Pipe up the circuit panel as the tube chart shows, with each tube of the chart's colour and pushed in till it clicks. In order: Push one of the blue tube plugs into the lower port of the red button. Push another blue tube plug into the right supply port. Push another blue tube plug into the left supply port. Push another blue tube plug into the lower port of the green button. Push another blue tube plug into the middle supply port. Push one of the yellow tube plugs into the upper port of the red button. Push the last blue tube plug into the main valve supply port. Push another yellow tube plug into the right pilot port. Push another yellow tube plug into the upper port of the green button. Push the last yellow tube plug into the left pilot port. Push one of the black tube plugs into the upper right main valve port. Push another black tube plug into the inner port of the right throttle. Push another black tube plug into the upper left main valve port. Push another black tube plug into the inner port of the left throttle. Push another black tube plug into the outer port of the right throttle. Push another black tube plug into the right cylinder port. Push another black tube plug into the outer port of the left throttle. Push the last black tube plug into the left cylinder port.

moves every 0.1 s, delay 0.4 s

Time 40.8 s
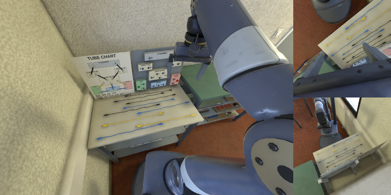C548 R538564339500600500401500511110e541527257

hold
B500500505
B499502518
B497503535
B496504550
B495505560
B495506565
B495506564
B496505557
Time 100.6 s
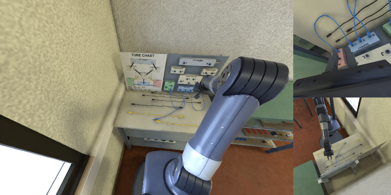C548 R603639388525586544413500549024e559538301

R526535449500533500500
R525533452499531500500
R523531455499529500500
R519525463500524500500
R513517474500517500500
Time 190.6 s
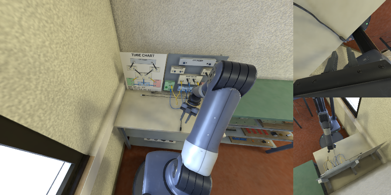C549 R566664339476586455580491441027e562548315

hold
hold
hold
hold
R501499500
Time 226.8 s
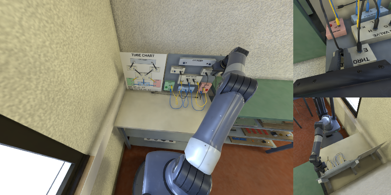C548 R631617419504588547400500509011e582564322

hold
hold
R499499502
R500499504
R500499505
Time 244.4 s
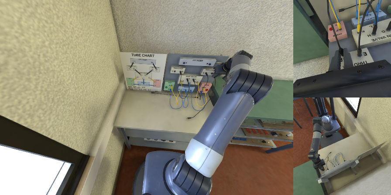C549 R631617413504587550400500509011e579555315

R501498512
R501498512
R501499513
hold
R501499509
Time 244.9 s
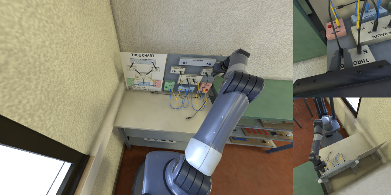C548 R631617417504587549400500508011e581560319

hold
hold
R501499503
R500498497
R500498496
hold
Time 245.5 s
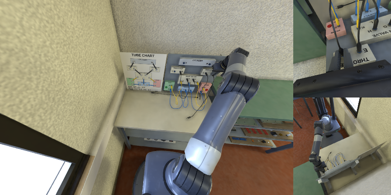C548 R631617419504588547400499509011e581563322

hold
R499498497500500500513
hold
hold
hold
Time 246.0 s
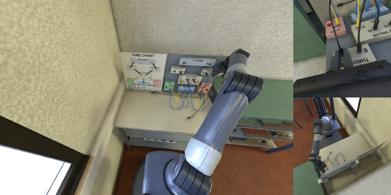C549 R631617418504587550400500509011e580560319

R500499498
R500494496
R499489492
R498482482
R496476471500499500500
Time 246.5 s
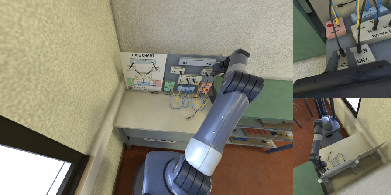C549 R631616417504587550400500509024e580559319

R491476460500493500500
R486481454500485500500
R479487452500475500500
R474491453500468500500
R472493454500464500500
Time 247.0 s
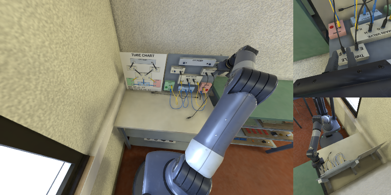C549 R630608408504587550400500507024e578553313

R472494455499463500500
R472496456499463500500
R472500458500463500500
R473514466500463501500
R475531475499464501500
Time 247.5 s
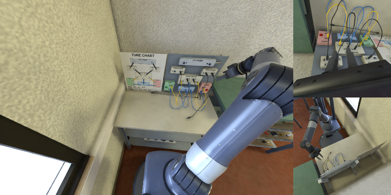C548 R618602383479586545410501456024e573540297

R477549484499465500500
R478560490499466500500
R478565493499467500500
R479564494500468500500
R480563492500469500500
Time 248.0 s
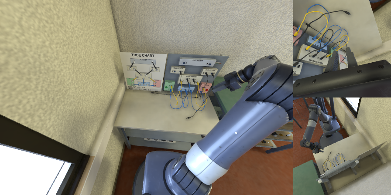C548 R604611366455587522457501410024e572539293

R482561491500472500500
R485557489500477499500
R488551488500481499500
R492536491500487500500
R495523494500492500500
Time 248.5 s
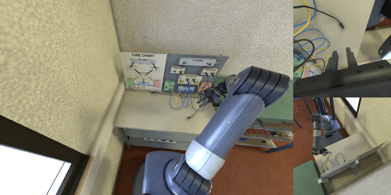C549 R593645362450586492516500401024e577549308

R497511496
R499503498501499499500
hold
hold
hold
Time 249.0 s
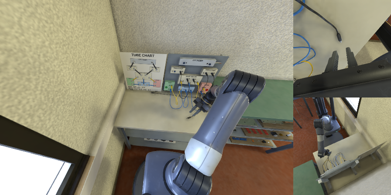C549 R588667357454586479541500409024e579558318

hold
hold
R500500500
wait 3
R500507500500502500500
R499515500500505500500
R499522500500506500500
R499524500500505500500
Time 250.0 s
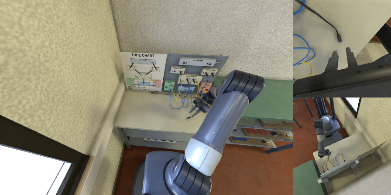C549 R588667357455587479542500409024e579558318

R499522499500503500500
R500516499
R500511500
R500506500
hold
